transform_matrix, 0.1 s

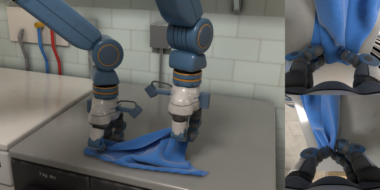R 440 -421 919, -1 0 -100, 100 -7 -1, 0, tips 0 -9 109, 16 8 112, -16 7 112. L 439 -233 866, -3 0 -100, -100 -2 3, 35, tips 0 29 108, 15 -29 110, -16 -29 110. Camera -211 -559 1252, 88 32 -35, 34 -94 1
right matrix: 0.069 0.998 -0.014 0.440 0.998 -0.069 -0.001 -0.421 -0.002 -0.013 -1.000 0.919; gripper: 0.000; thumb: 0.000 -0.009 0.109; index: 0.016 0.008 0.112; middle: -0.016 0.007 0.112
left matrix: 0.017 -0.999 -0.028 0.439 -1.000 -0.017 0.004 -0.233 -0.004 0.028 -1.000 0.866; gripper: 0.035; thumb: 0.000 0.029 0.108; index: 0.015 -0.029 0.110; middle: -0.016 -0.029 0.110

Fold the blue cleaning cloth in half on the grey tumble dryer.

right matrix: 0.069 0.998 -0.014 0.441 0.998 -0.069 -0.001 -0.421 -0.002 -0.014 -1.000 0.918; thumb: 0.000 -0.004 0.105; index: 0.015 0.004 0.109; middle: -0.015 0.003 0.109
left matrix: 0.017 -0.999 -0.027 0.443 -1.000 -0.017 0.004 -0.233 -0.004 0.027 -1.000 0.866; gripper: 0.026; thumb: 0.000 0.024 0.108; index: 0.015 -0.023 0.110; middle: -0.016 -0.023 0.110
